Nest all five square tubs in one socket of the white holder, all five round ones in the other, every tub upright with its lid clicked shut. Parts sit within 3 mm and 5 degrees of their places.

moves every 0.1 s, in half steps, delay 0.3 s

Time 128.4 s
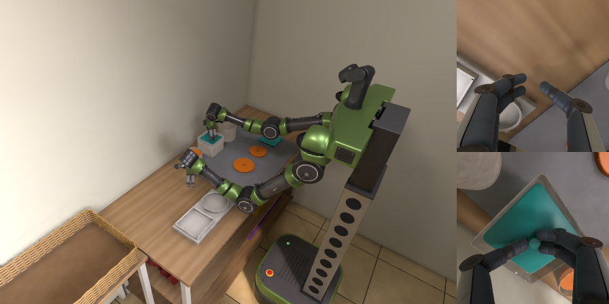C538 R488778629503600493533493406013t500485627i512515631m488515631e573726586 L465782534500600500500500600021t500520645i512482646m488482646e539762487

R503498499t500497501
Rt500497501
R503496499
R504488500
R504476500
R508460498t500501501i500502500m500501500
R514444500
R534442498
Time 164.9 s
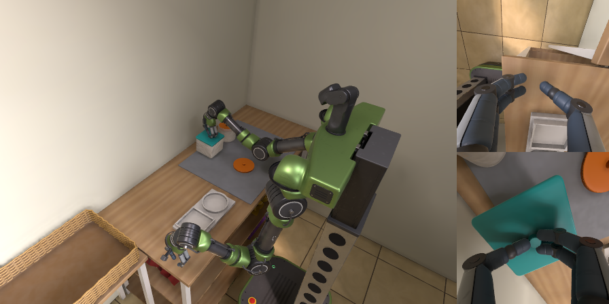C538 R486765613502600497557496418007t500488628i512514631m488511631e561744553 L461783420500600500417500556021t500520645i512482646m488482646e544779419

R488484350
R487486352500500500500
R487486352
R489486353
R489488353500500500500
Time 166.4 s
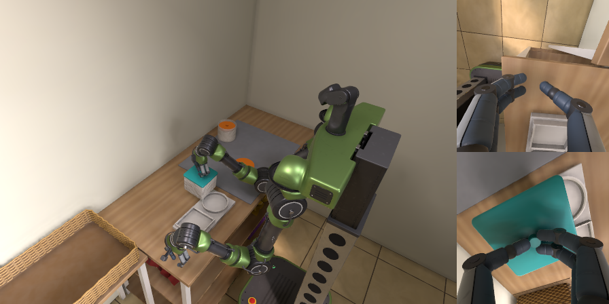C538 R478760522500600499557499418007t500488628i512514631m488511631e557754508 L461783420500600500417500556021t500520645i512482646m488482646e544779420

R490498359
R492500374502500501500
R494502394
R497504422
R498502447
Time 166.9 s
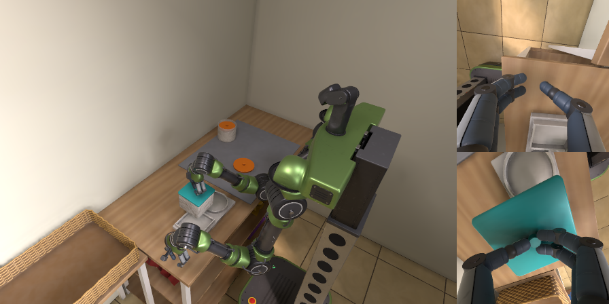C538 R475760494501600499557499418007t500488628i512514631m488511631e556751496 L461783420500600500417500556021t500520645i512482646m488482646e544779420

R501500472
hold
hold
hold
hold
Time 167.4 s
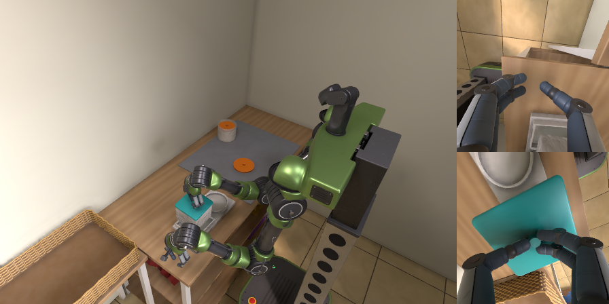C538 R474761478500600500557500418008t500488628i512514631m488511631e555747488 L461783420500600500417500556021t500520645i512482646m488482646e544779420

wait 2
R503498502495502497500
R502500504492502495500
R502502504488502492500
R501506503488500492500
R503514502492500495500
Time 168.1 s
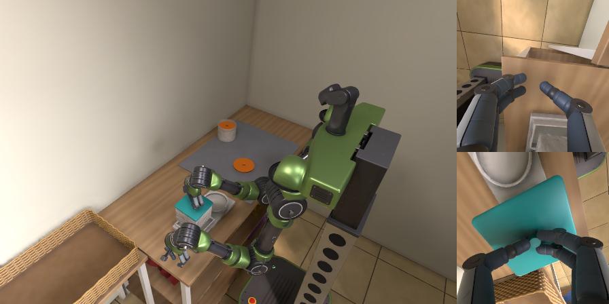C538 R474762478501600500557499418007t500488628i512514631m488511631e555747488 L461783420500600500417500556021t500520645i512482646m488482646e544779420

R503524502
R503532502
R503534502
R503532502
R503526502
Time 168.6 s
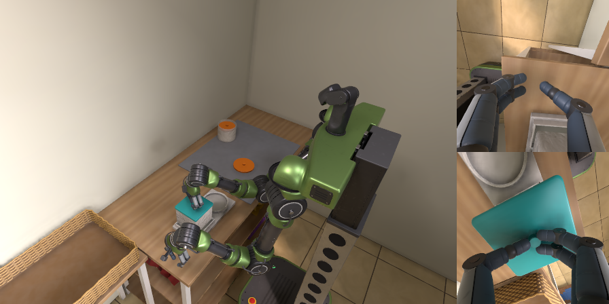C538 R474765478505600493556491418007t500488628i512514631m488511631e554747490 L461783420500600500417500556021t500520645i512482646m488482646e544779420

R502516501
R502506501
R503502499
hold
hold
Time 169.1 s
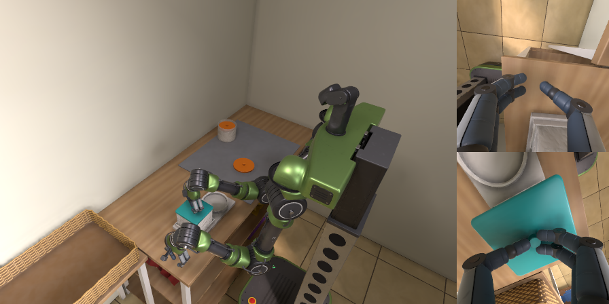C538 R474771478505600493556491417007t500488628i512514631m488511630e556749491 L461783420500600500417500556021t500520645i512482646m488482646e544779420

R504502498t500503499i500496498m500497499
Rt500500501i500499500m500499500
Rt500498500i500502500m500502500
Rt500497500i500503500m500503500
Rt500496500i500505500m500505500
Rt500496500m500504500
Ri500502500
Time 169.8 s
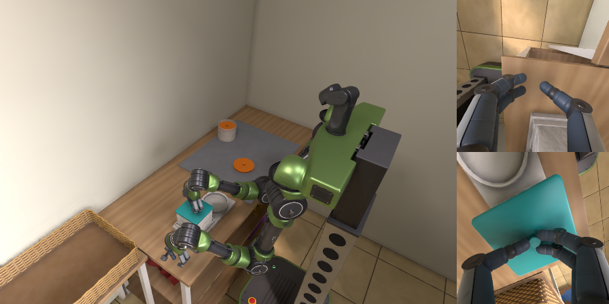C538 R474771479505600493556491417009t500487628i512515631m488512631e556750491 L461783420500600500417500556021t500520645i512482646m488482646e544779420

Rt500497501
R502500501
Rt500497502
R502498501
R502496501t500497502
R502490501t500497502
R503478502
R506464506
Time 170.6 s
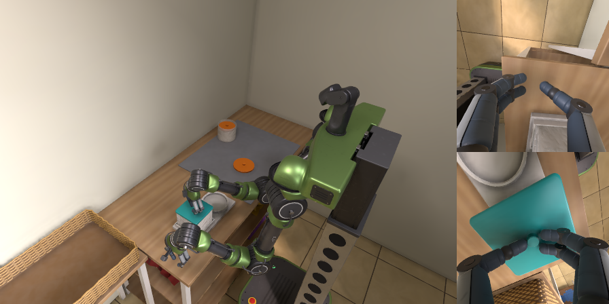C538 R474771478505600493556491418017t500483627i512519631m488516631e556749491 L461783420500600500417500556021t500520645i512482646m488482646e544779420

R512452515t500501500m500502500
R522452536500502500500t500501500
R539464562t500500501
R555482589502504501500
R565496610
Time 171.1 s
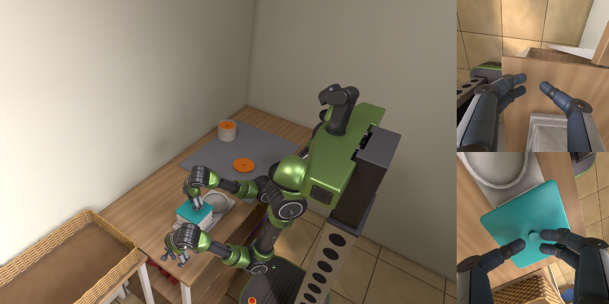C538 R475765480505600493556491417019t500481629i512519631m488517631e555748492 L461783420500600500417500556021t500520645i512482646m488482646e544779420

R573508620502504501500
R575518624503504499500
R577524625504506500500
R575528624504506500500
R575530624504506500500
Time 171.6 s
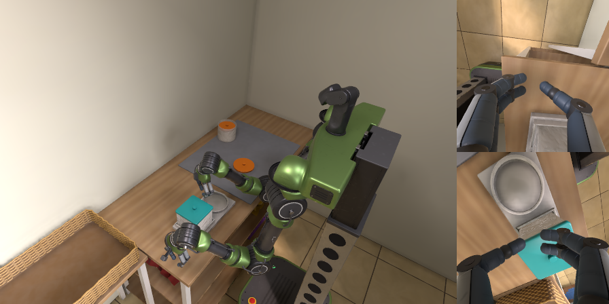C538 R487764502503600493553492416020t500481630i512519631m488518631e563758502 L461783420500600500417500556021t500520645i512482646m488482646e544779420

R575532624503506499500
R575532624503506499500
R575532624503506502500
R575532624503506502500
R575532624503506502500
